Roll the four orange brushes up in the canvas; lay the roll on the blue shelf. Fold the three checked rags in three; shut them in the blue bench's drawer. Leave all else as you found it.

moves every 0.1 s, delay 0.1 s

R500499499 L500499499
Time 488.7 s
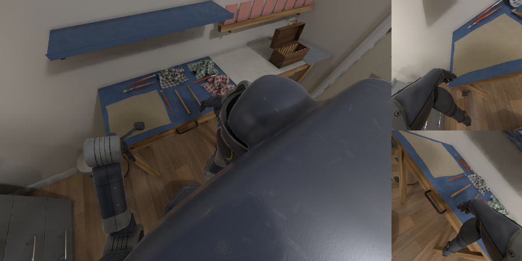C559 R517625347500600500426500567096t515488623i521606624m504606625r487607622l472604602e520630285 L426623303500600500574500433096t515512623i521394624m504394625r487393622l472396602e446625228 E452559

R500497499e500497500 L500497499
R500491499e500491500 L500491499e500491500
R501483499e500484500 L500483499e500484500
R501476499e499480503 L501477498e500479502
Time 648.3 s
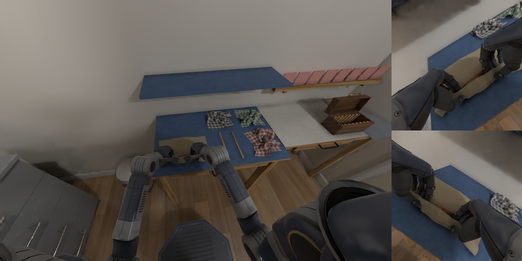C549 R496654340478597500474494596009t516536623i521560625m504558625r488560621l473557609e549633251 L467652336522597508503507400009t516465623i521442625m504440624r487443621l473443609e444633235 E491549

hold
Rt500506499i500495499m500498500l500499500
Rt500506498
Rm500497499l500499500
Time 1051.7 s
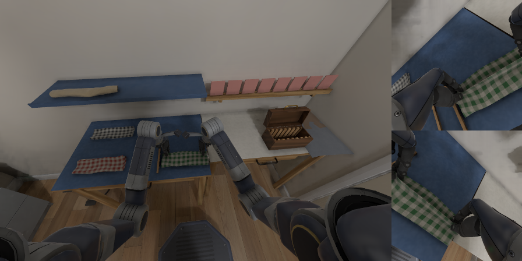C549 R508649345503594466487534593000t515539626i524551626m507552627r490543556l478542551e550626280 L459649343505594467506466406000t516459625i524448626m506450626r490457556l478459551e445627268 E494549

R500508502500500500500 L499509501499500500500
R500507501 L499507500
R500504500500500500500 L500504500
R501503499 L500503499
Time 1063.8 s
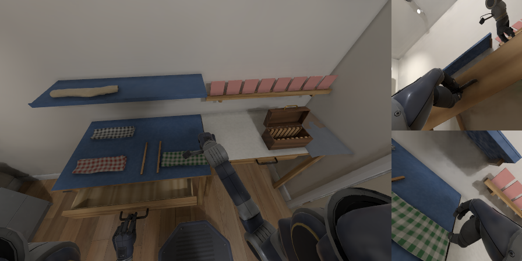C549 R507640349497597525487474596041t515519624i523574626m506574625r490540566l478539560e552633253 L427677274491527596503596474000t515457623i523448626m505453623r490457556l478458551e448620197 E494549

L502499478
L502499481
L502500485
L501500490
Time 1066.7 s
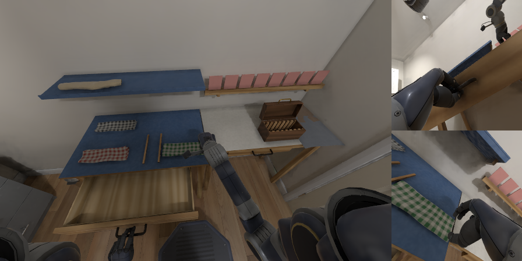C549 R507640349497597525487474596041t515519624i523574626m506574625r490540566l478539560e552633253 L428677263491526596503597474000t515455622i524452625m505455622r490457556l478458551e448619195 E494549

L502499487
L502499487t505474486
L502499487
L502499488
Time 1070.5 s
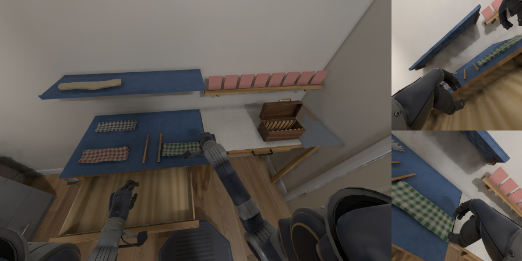C549 R507640349497597526487474596041t515519624i523574626m506574625r490540566l478539560e552633253 L432650301495581558508558419028t515475625i524432625m506432625r490460566l479461560e442600177 E494549

L513494534486499499500
L514494534486500499500
L514495531487500499500
L509497517491500500500e490523531
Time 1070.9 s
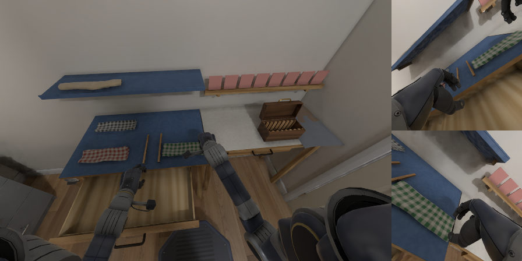C549 R507640349497597526487474596041t515519624i523574626m506574625r490540566l478539560e552633253 L438648315497592540509540409028t515475625i524432625m506432625r490460566l479461560e431616194 E494549

L503499504e495507511
hold
L500499498
hold
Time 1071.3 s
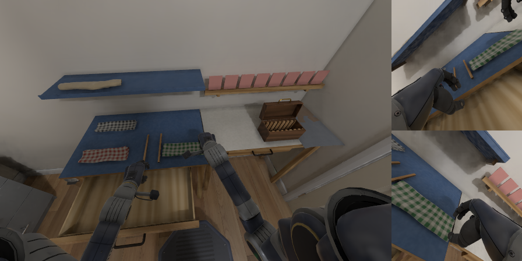C549 R507640349497597526487474596041t515519624i523574626m506574625r490540566l478539560e552633253 L439647316496593537509537408028t515475625i524432625m506432625r490460566l479461560e429618197 E494549

hold
R500500499t500492500i500508500m500508500 L502500501t500508500i500492500m500492500
R500501497t500484500i500517500m500516500 L504499503499500499500t500516500i500484500m500483500
R501503495499500500500t500477500i500523500m500523500 L506499507498500499500t500523500i500477500m500477500
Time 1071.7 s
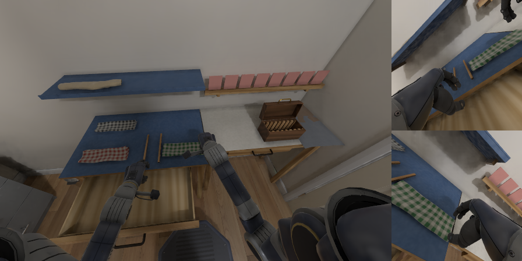C549 R507641349497597526487474596056t515511625i523583626m506582625r490540566l478539560e552633253 L440647317497593536509536407044t515482625i524424626m506423625r490460566l479461560e430619198 E494549

R501504495i500518500m500521500 L509500510497500500500t500526500i500475500m500475500
R501505494499500500500t500487499 L512500513496501500500i500481499m500481500
R501506493499500500500i500505499 L513499514496501500500t500511499
R500506493499500500500 L512499514496501500500
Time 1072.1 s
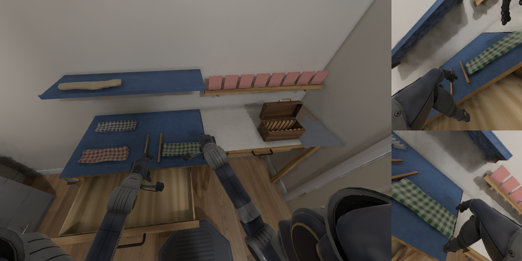C549 R507643346497597524487476596096t515491624i524601626m506603625r490540566l478539560e552633250 L444647323497595531509531405095t515508624i524398625m506397626r490460566l479461560e432625207 E494549

R500505493499500500500 L512499513496501500500
R500505493499500500500 L512499514496501499500
R501506493499500500500 L513499514496501499500
R501506493498500500500 L513499514496501500500
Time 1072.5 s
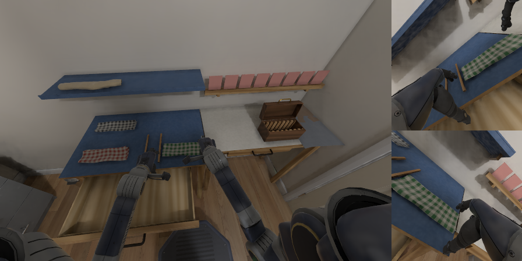C549 R507645344497597522487477597096t515491624i524603625m506603625r490540566l478539560e552633248 L449648328499597525508526404096t515510624i524397625m506397625r490460566l479461560e435629216 E494549

R501506493 L513500514497501500500
R500505494499500500500 L513501513497500500500
R500505494499500500500 L512503512497500500500
R500505493 L511505510
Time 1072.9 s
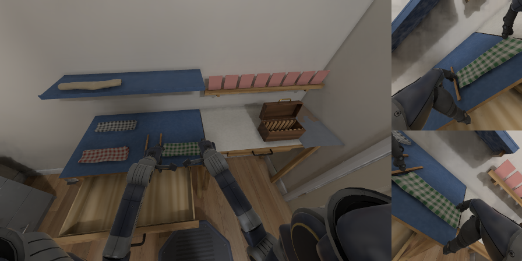C549 R507648341497598520487480597096t515491624i524603625m506603625r490540566l478539560e552633244 L455648335499598520507520402096t515510624i524397625m506397625r490460566l479461560e441632228 E494549

R500505494499500499500 L511506507499500500500
R500503496 L508504505
R500502497499500500500 L505503503
hold
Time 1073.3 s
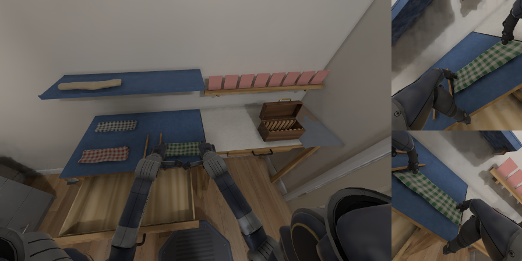C549 R507650339498598519487481597096t515491624i524603625m506603625r490540566l478539560e552633242 L459651338499598518507519402096t515510624i524397625m506397625r490460566l479461560e442632232 E494549

hold
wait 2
R501504497 L500503497
R501508496501499501500 L500506495500501500500
R501510497 L500508496
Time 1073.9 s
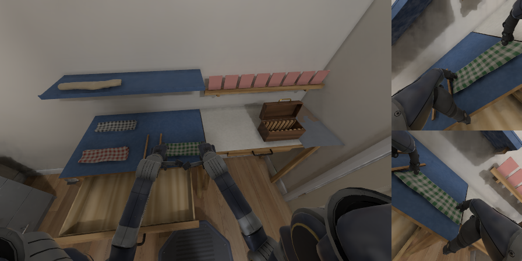C549 R507652338498598518487481597096t515491624i524603625m506603625r490540566l478539560e552632240 L459652337499598519507519402096t515510624i524397625m506397625r490460566l479461560e442632230 E494549

R500510499 L500510498
R500509500 L500510499
R500507500 L500508500
R500506499 L500506500
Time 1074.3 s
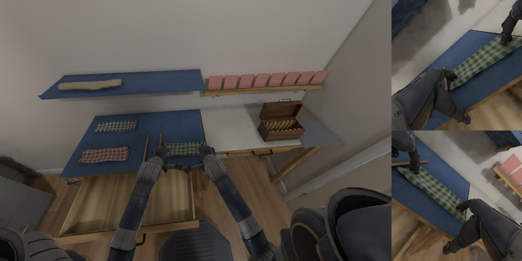C549 R507656338497598519486481597096t515491624i524603625m506603625r490540566l478539560e552632238 L459656337499598518506518402096t515510624i524397625m506397625r490460566l479461560e441632229 E494549

R500504499 L500504499
R501502499
hold
Lm500501500
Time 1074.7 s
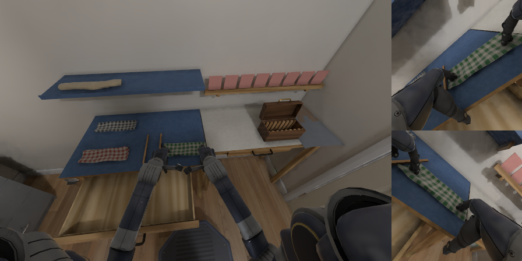C549 R507657339497598519486480597096t515491624i524603625m506604625r490540566l478539560e551632238 L459657337499598519506519402096t515510624i524397625m506396625r490460566l479461560e441632229 E494549

hold
Rt500506500i500494500m500495500 Lt500494500i500506500m500505500
R500501501t500514500i500486500m500488500 L501501498500500500500t500486500i500514500m500513500
R499501502500500500500t500513500i500487500m500487500 L501502496t500487500i500513500
R499502502501500500500t500512500i500487500m500487500 L501502495501500500500t500487500i500513500m500513500
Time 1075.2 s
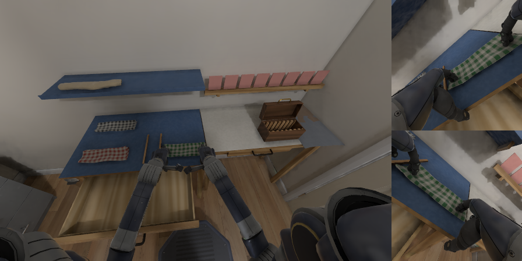C549 R507657340497598520486479597077t515503624i524592625m506596625r490540566l478539560e551632238 L459657337499598520506520402080t515500624i524407625m506404625r490460566l479461560e440632228 E494549

R500502501t500514500i500486500m500487500 L501502494t500501501i500514501m500513501
R500502498500500500500t500508500i500486500m500487500 L501502495500500500500i500514501m500513501
R500503497501500500500t500501500i500487500m500488500 L500503496500500500500t500504500i500513500m500512500
R500503497i500487500m500488500 L500504495500500500500i500512500m500512500
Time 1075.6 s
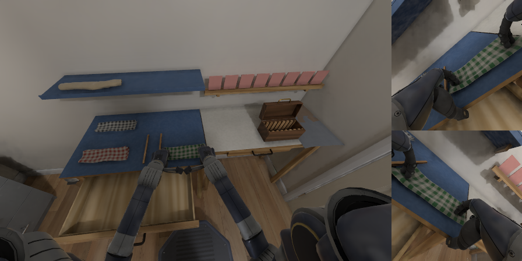C549 R507657340496597524486476596060t515507624i524580625m506584625r490540566l478539560e551632237 L459657336499597523506523403068t515501625i524420626m507416625r490460566l479461560e439631225 E494549

R501504496500500500500i500488500m500488500 L501505494500500500500t500501500i499513500m500512500
R500504494500500500500i500502500m500489500 L501505494500500500500t500501500i499513500m500512500
R500505494500501500500m500489501 L500505494500500501500i499501499m500512500
R500505494501500500500t500503500i500498500m499500500 L500506494500500501500m500512500
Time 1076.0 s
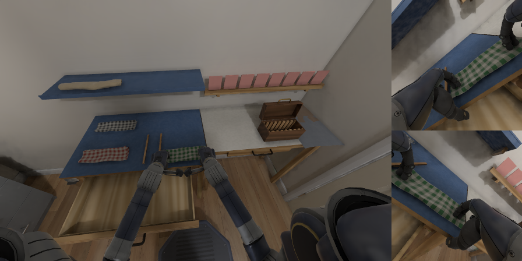C549 R507657339496596526487474596054t515507624i524576625m507576625r490540566l478539560e551631235 L460656334499596526506526404059t515502625i524428626m507427625r490460566l479461560e437631223 E494549

R501505494501500500500t500508500i499492499m499498499r500500499l501500499 L501506494500500500500t500499500i500505499m499500500
R501505494500500500500t500508500i500493500m500499499r500500501l501500500 L501506493500500500500t500493501i500509500m499502499r500500499l500500499
R501504495501500500500t500513500i500488500m500500501r500500501 L500506493501500500500t500493500i500506500r500500501l501500500
R500504494502500500500t500512500m500501500 L500506494501500501500t500490500i500503500m500501500r500500501l501500500
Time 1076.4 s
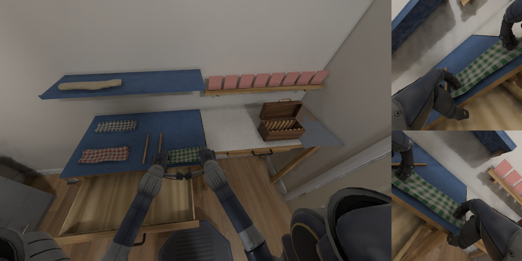C549 R507657337496595530487470594044t515516624i524573626m506577625r490540566l479539559e551630230 L460656333499595530506530405052t515497625i524431626m506428625r490460565l479461559e435630219 E494549

R500504494502500500500t500501500i499498499m500499500 L500506494501500501500t500491499i500501499l500500501
R500505494502500500500t500507499i499493498m500493499r500500499l500500499 L500505494502500500500t500490499
R500505495502500500500t501512498i498490498m500490499r500500497l500500497 L500505494502500500500t500488500m500501500
R501504495503500500500t501516497i499488498m500490498 L500504495503500501500t500487500i500501500m500501500
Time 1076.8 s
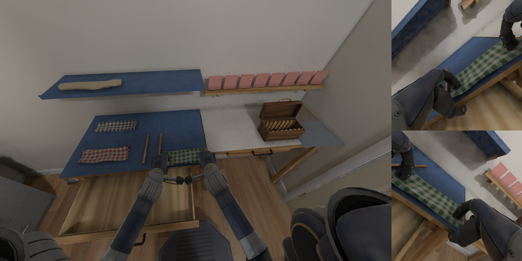C549 R507657336495594535487465593036t515522624i524571626m506574625r490540566l479539559e551629226 L460657331498594534506534406043t515486624i524429625m506426625r490460566l479461560e433629217 E494549

R501504494503500500500i499489498m500492498r500500497l501500497 L500504495503500501500t500488500m500501500
R501504495504501500500t501512497i499490498m500493499r500500497l501501497 L501504494504500501500t500488500
R501504496505501500500t501508498m500496499r500500497 L501504494505499501500t500499500i500503500m500502500l500500499
R502504495506500500500t500502500i499495499m500500501r500500497l500500498 L500503495506499500500t501495499i499507499m500507499r500500498l500500498
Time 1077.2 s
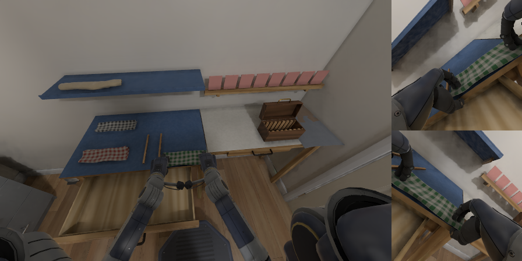C549 R507657334495591542488458590019t516530623i524564625m506565624r490540561l479540555e551628221 L460657329497591541505541409030t515472625i524429626m507425626r490460566l479461560e432627213 E494549

R501505495506500500500m500500501r500501498l500501499 L500503495507500500500t501494498i499509499m500508499r500500497l501500497e495495490
R501504495508500501500 L501503494508500501500t501492498m499508498
R502503494509500501500t500501500i500495499m500498500r500501500l500501501 L501503494509500502500t499501501i500503500m500503500r500500501l500500501
R502502495509501501500t500503499i500494499m500497499e476487480 L500503495508500501500t499501501i500505500m500504500l500500502
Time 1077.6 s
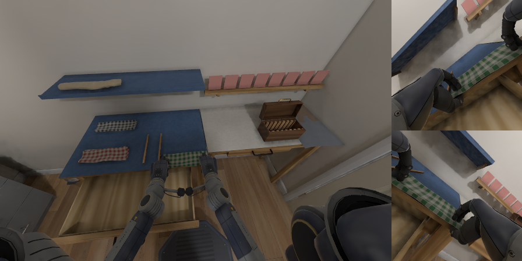C549 R508657332494584554488446583017t516532623i523562625m506565625r490541559l479541554e546623212 L460657327496584553505554416018t516467623i524434625m506433625r490460564l479461558e431624207 E494549

R501503495507501501500t500505499i500494499m500496499l499500500e478488485 L500503495507500501500t499501501i500505500m500504501
R499505495506500500500t500505499i499494499m500496499r499501499l500500499e495494493 L500503496507500501500t500498500m500505500
R500505495507499500500t500505499e516501499 L501503496508500501500m500506499
R500505495509499501500t500505499i499492498m499496499r500501498l501500499e537507507 L501504495510500501500t500497499i499505498m500503498e488498500
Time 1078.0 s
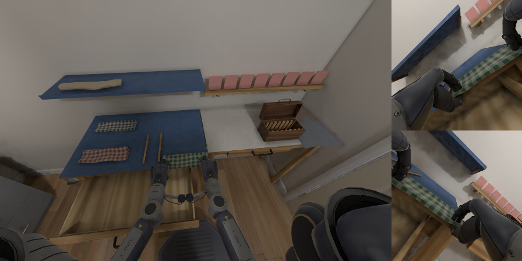C549 R508658331493577563489437577010t516537622i524561625m507563624r490542559l478541553e544620208 L460658326494577563504563423016t515467624i524437626m506435626r490460566l479461559e431623204 E494549

R500504495511500501500t500505499i499490498m499495499r500501498l500501498e543508513 L501504495511500501500t500501500i500503499m500502499
R500504496512500502500t500505499m500494499 L501503496511500501500t500499500i500503499m500502499
R500504497512500502500t500505498i498490497r500501498 L500503497511500501500t501494499i499506499m500505499r500500498l500500499
R499503497509500501500t500505499i498490497m500495499 L501502497510500501500t501487496i498509498m499507498r500500497l500500497
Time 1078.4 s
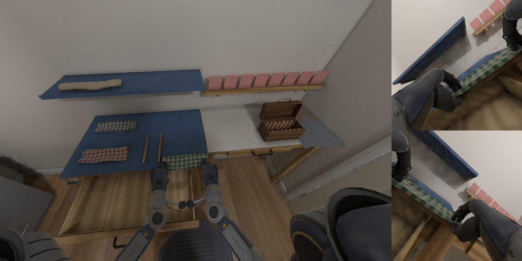C549 R508658330492566574490425565005t516540621i524559626m506560624r490543557l478542552e557623212 L460658325494567574503574433014t515466624i524438625m507437625r490460566l479461559e426622205 E494549

R499501497505500500500t500503500i498491498m500496499 L501500497t501488496m499507498l501500497
R500500497t500501500i499493498m500498499 L500499497t499506502i501500500m500499501r500500502l500500502
Rt500500501 L500500498500500500500t500504501i500501499m501500500r500500502l500500502
Rt500499500i499494498m500499500 L500500499t500501501i500502500m500501500r499499499l500499499
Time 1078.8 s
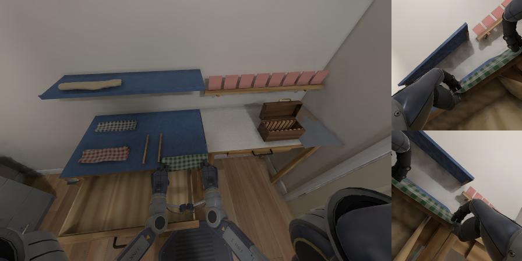C549 R508657329491561579491421560004t516538623i524557625m506558624r490543556l478542551e561623215 L461658324493562578503579438007t515463623i524441625m506440625r491460565l479461559e423622206 E494549

Rt500498501i500496499m500500501r500499501l501499501 Lt500499500m500501500r500500497l500500497
Rr500499503l501499502 Li500501500r500500497
Rt500498501r500499504l501499503 Lt500501500i500501499l500500499
Rr500499504l500499503
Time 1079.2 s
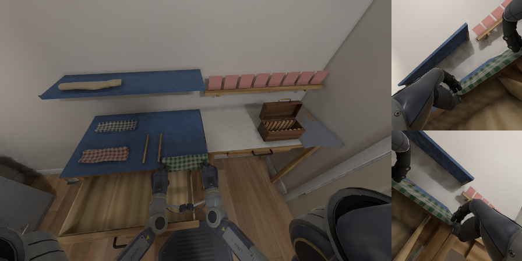C549 R508657329491561579491421560007t515536624i524556625m507558625r490542559l479541553e561623215 L461658324493562578503579438006t516462623i524441625m506440625r490460562l479461556e423622207 E494549

Rt500502499i499496499m500498499r500499503l500499503 Lt500498500i500503500m500502500
R500500500t501508497i498493498m499496498r500500501l500500501 L500499500t500493498i499505499m500504499
R500498500t501513495i498491497m499494497r500501498l500501499 L500497501501500500500t501488496i499507498m500506498r500499498l500499498
R500498500501500500500t501512496i498491497l501501498 L500497501t501488496i499507497m499506497r500500497l501499498
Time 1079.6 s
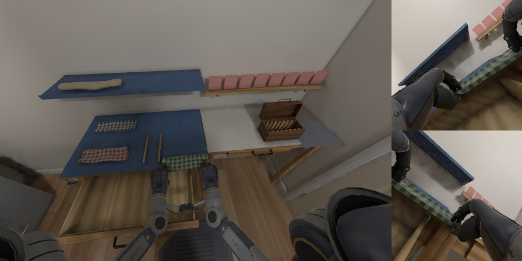C549 R508657329491561579491421560003t516538623i524555625m506557624r490541561l478540556e561623215 L461657324493562579503579439002t515459623i524443625m506442625r490459562l478460556e423622206 E494549

R500498500r500500497l501501498 L500498500501500500500r500500497l501499498
Rr499501497l500501498 Lr500499497l500499498
Ri498491497m500496499l500500498 Ll500500498
Rr500501498l500500498 Li498507498l500499498
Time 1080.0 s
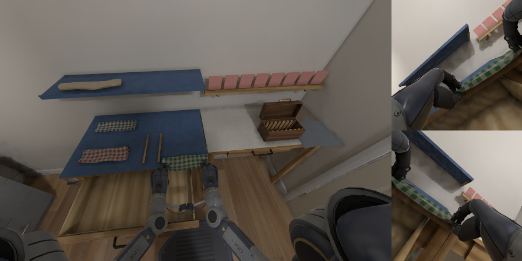C549 R508656329491560579491420559000t516539623i524555626m506555623r490543557l478541552e562623215 L461656324493561579503580439000t516458623i524443625m506442624r490458557l479459552e423622207 E494549

Rt500510497 Lr499499499
Ri498491497l500501499 Lr499499499
Rt500511496m500496498 Lm500506498
Ri497490496m500495498 Lr500499499
R500500499 L500499498
R500498497 L501497496t501490496i499508497
R501496494 L501496494
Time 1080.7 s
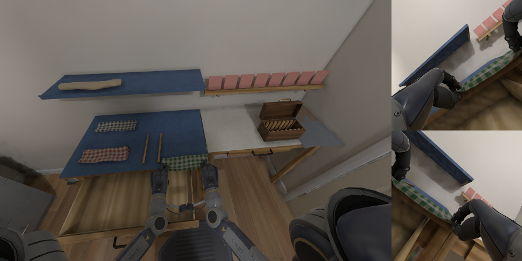C549 R508656328491560579491420559000t516539623i523554626m506555624r490543556l478542551e562623214 L461656324493561579503580439000t516458623i523444625m506443624r490457556l478458551e423622206 E494549

R501495491 L501494492
R501492489 L501493489
R500490488 L500490488
R497488487 L497488486
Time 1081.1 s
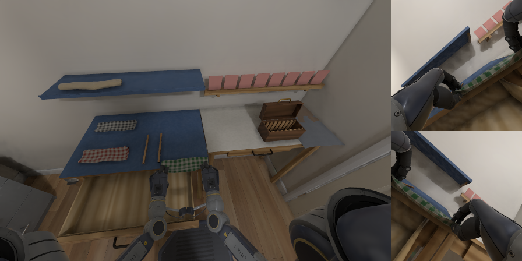C549 R508653324491560579491420560000t516540623i523554626m506555624r490543556l478542551e563621210 L461653319493561579503579439000t516458623i524444625m506443624r490457556l478458551e421619203 E494549

R495487486499500500500 L494487486499500500500
R493489487 L492489487
R490490489499500500500 L490491489499500500500
R487491490498500500500 L488491490498500500500
